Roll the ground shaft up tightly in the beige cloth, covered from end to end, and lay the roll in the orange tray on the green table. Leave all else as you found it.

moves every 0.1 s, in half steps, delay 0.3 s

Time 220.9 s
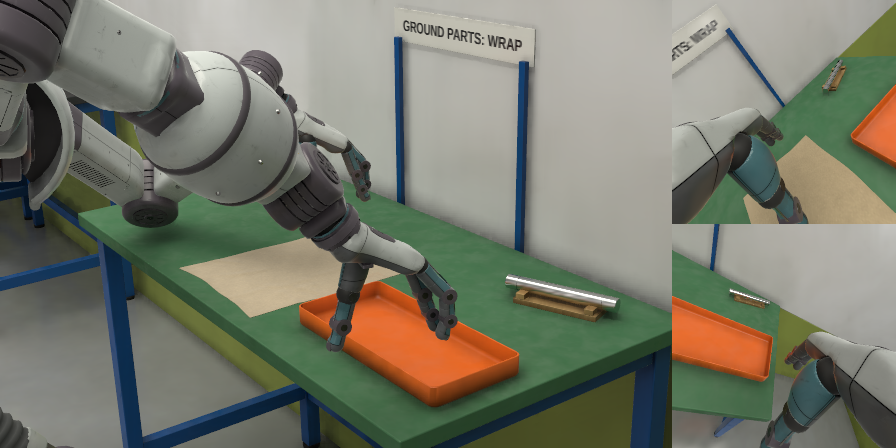C520 R510647553501600501596499529119t521487652i530630654m506630655e424527473 L490646692500600500404500471119t521513652i530370654m506370654e398660748

hold
R509502510500498500500t500503501i500497501m500496500 L503498510t500497501i500503501m500504500
R521504524500496500500t500507501i500493501m500493500 L506496526t500493501i500507501m500507500
R536506543500492500500t500510501i500490501m500490500e547524511 L510496545t500490501i500510501m500510500
R548506557500488500500t500511500i500490500m500490500e563524521 L512496559t500489500i500510500m500511500
R556508564500486500500t500510500i500490500m500489500e574510537 L515494569t500490500i500510500m500511500
R558508569500486500500t500510500i500490500m500489500e579496554 L518490577t500490500i500510500m500511500
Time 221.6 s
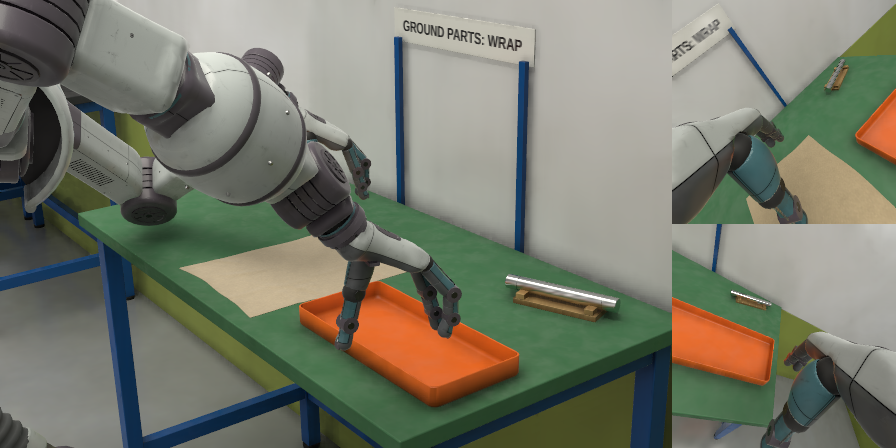C520 R515648558500600500595499532108t521494653i530622655m506623654e430529474 L491645697500600501404500471108t522506653i530378655m506377654e397659750

R560508574501486498500t500510500i500490500m500489500e580502557 L517490580t500490500i500510500m500511500
R565508579501484498500t500511500i500490500m500489500e581498566 L516492578t500489500i500510500m500511500
R568508577503484499500t500511500i500490500m500489500 L515492569t500489500i500511500m500511500
R569510580503484499500t500511500i500489500m500489500 L512496550498502499500t500489500i500511500m500511500
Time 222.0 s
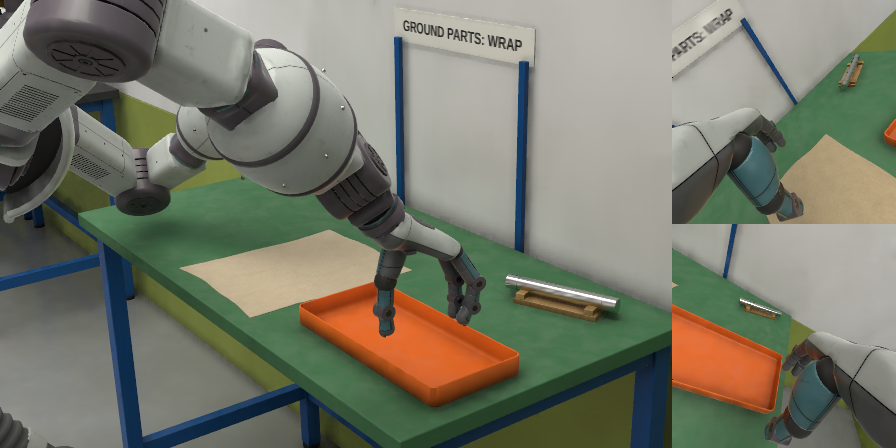C520 R527650572500600500591500541082t522506653i530609655m506609654e447529486 L495644713499600500404500471082t522494653i530391655m506391654e391655757

R571510581501484498500t500510500i500489500m500489500 L507496535t500491500i500504500m500505500
R568510582501484498500t500509500i500489500m500489500e567494595 L502498516t500498500i500504500m500504500
R568508582503484499500t500509500i500494500m500495500e561520573 Lt500498500
R569508580503484499500t500502500i500495500m500496500e556546549 Lt500498500i500505500
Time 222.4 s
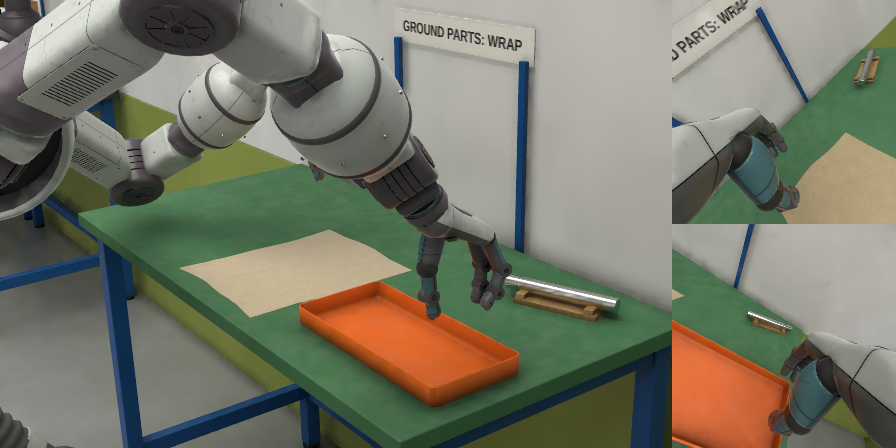C520 R541652589500600500586500552055t521520653i530595655m506595655e465525506 L497642724500600500404499472056t522481653i530403655m506404655e388652761

R571508579501484498500t500503500m500498500e552566530 Lt501487498i500510498m500505499
R570510578501484498500i500496499e551588517 L501500498t499500500i500501500m500501500
R571508579503484499500t501512498i500492498m500496499e550602514 Lt500502500i500497500m500499500
R570508576503484499500t500502500i500501500m500499500e547592528
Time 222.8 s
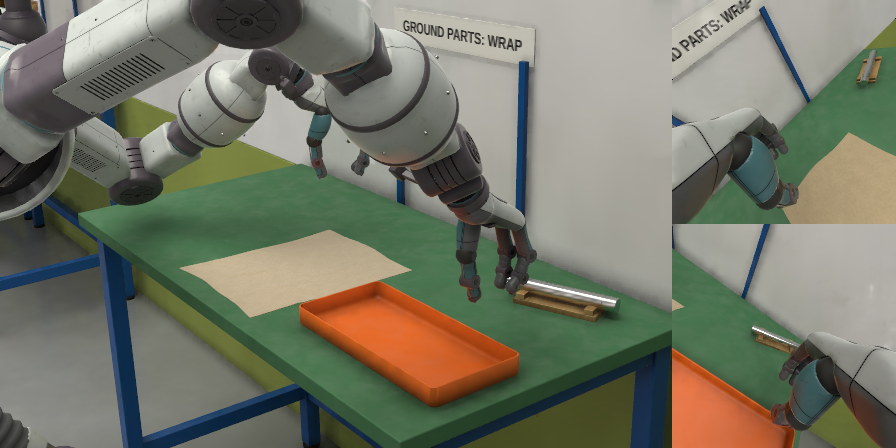C520 R556654607499600499579501561041t521526653i530587655m506588655e477533520 L497642725500600500404500472048t522476653i530409655m506406654e387652761

R570508576501484498500e545576549 Lt500502500
R569508580502484496500e543562565
R568510582502484496500m500501500
R566508577501484498500
